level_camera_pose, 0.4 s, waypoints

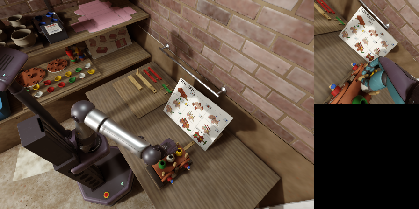R 46 868 323, 2 100 2, 69 -3 72, 5, tips 15 36 124, 24 57 125, 6 55 125, -10 42 56, -22 41 51. Base. Camera 1865, 0 81 59, 100 1 0
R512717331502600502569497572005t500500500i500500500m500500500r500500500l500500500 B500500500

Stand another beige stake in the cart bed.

R511720330502600503569497572000t501510497i499494498m500496498r500499500l501499501
